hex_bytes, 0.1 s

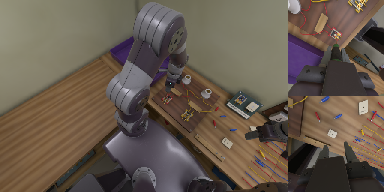R 518 577 94, 1 100 0, 99 -1 -17, 52. L 146 588 380, -1 100 1, -37 0 -93, 31. Base. Camera 749, 0 88 48, 100 0 0

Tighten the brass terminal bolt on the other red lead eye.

80080080080080080073A8077F1801804802AA7C7C800800800
